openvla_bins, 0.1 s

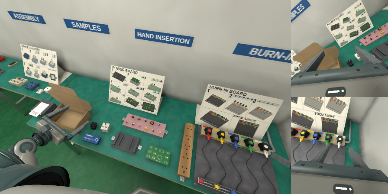R 684 304 639, 21 3 98, 95 23 -21, 80. L -375 102 710, 32 -37 88, 80 60 -4, 128. Base. Camera 840, 0 -66 -75

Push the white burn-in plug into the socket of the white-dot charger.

128 128 128 128 128 128 159 128 128 128 128 128 128 255 128 128 128
